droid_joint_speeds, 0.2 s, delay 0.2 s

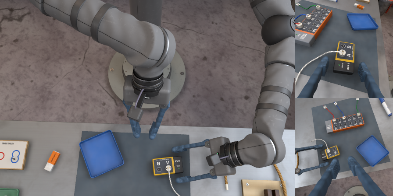R joints 97 -4 -93 66 -135 95 -142, 654 127 187, 44 4 -90, 9 -100 0, 21. L joints 60 38 -56 53 -92 81 -99, 697 241 26, 22 -73 -65, -96 -28 0, 74. Camera 810 166 843, -35 -7 -93, -19 98 0

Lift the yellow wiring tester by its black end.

[0.00, 0.00, 0.00, 0.00, 0.00, 0.00, 0.00, 0.83, 0.00, 0.00, 0.00, -0.01, 0.00, 0.00, -0.01, 0.73]
